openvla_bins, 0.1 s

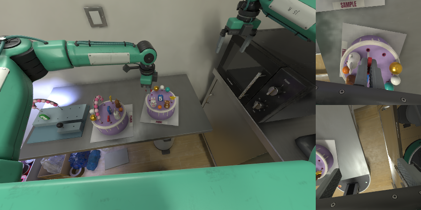R 337 -259 558, -1 61 79, 100 -5 5, 110. L -47 -76 632, -1 61 79, 11 -79 60, 5. Base. Camera 633, 0 -61 -79

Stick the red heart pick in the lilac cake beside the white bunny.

128 128 128 128 128 128 255 128 131 131 128 128 128 15 128 128 128
